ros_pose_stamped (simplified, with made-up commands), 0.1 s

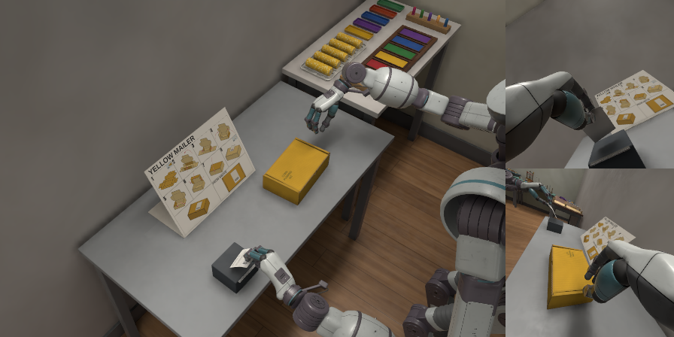R 746 -130 162, -3 29 -96, 42 87 25, 13, tips 21 41 153, 30 75 154, 6 75 154. L 574 502 178, 84 -11 -53, -53 2 -85, 0, tips 22 -50 153, 30 -69 154, 6 -65 155. Base. Camera 62 1144 1528, 41 -52 -75, -78 -62 0
right_pose: {position: {x: 0.7464, y: -0.1303, z: 0.1620}, orientation: {x: -0.212, y: -0.966, z: -0.140, w: 0.044}}
right_gripper: {position: 0.0127}
right_thumb: {thumb_x: 0.0212, thumb_y: 0.0415, thumb_z: 0.1531}
right_index: {index_x: 0.0297, index_y: 0.0745, index_z: 0.1544}
right_middle: {middle_x: 0.0058, middle_y: 0.0746, middle_z: 0.1543}
left_pose: {position: {x: 0.5742, y: 0.5016, z: 0.1782}, orientation: {x: -0.595, y: 0.642, z: -0.371, w: 0.310}}
left_gripper: {position: 0.0000}
left_thumb: {thumb_x: 0.0219, thumb_y: -0.0503, thumb_z: 0.1528}
left_index: {index_x: 0.0303, index_y: -0.0687, index_z: 0.1538}
left_middle: {middle_x: 0.0063, middle_y: -0.0647, middle_z: 0.1545}
base: {forward: 0.0000, left: 0.0000, turn_left: 0.000}

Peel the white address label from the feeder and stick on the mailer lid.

right_pose: {position: {x: 0.7465, y: -0.1303, z: 0.1619}, orientation: {x: -0.212, y: -0.966, z: -0.140, w: 0.044}}
right_gripper: {position: 0.0129}
right_thumb: {thumb_x: 0.0214, thumb_y: 0.0418, thumb_z: 0.1533}
right_index: {index_x: 0.0301, index_y: 0.0748, index_z: 0.1549}
right_middle: {middle_x: 0.0058, middle_y: 0.0740, middle_z: 0.1543}
left_pose: {position: {x: 0.5786, y: 0.4962, z: 0.1786}, orientation: {x: -0.599, y: 0.639, z: -0.370, w: 0.309}}
left_thumb: {thumb_x: 0.0225, thumb_y: -0.0572, thumb_z: 0.1508}
left_index: {index_x: 0.0300, index_y: -0.0644, index_z: 0.1522}
left_middle: {middle_x: 0.0060, middle_y: -0.0620, middle_z: 0.1529}
base: {forward: -0.0001, left: 0.0000, turn_left: 0.000}
